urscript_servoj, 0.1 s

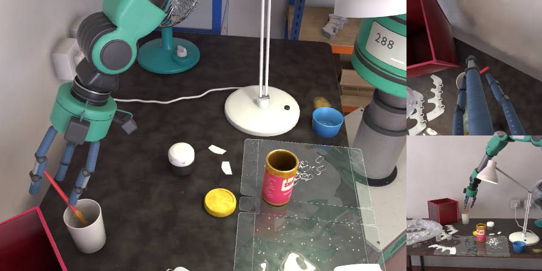R joints 7 47 24 63 4 16 -36, 1043 -111 155, 49 -4 -87, 37 -90 25, 66. Torso joints 148. Camera 1130 454 756, -44 -58 -68, -79 61 0
servoj([0.1151, 0.8122, 0.4275, 1.0982, 0.0682, 0.2877, -0.6233])
rq_move(123)
set_torso([0.148])

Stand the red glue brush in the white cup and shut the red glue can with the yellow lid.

servoj([0.1156, 0.8086, 0.4309, 1.1012, 0.0773, 0.2772, -0.6315])
rq_move(102)
